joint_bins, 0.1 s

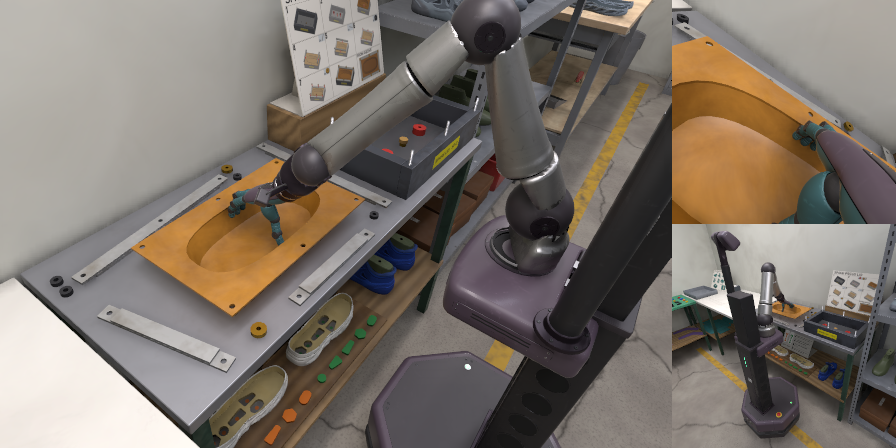R joints -27 31 5 106 -65 19 90, 536 247 856, 0 7 -100, 100 0 0, 96, tips 12 -12 120, 21 124 111, 4 124 111, -12 125 107, -31 125 83. Torso joints 601. Base. Camera 0 777 1509, 42 -65 -64, -81 -59 7

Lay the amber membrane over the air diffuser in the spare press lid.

129 128 129 128 129 129 126 255 129 128 128 128 129 128 128 129 128 128 128 128 128 128 128 128 128 128 128
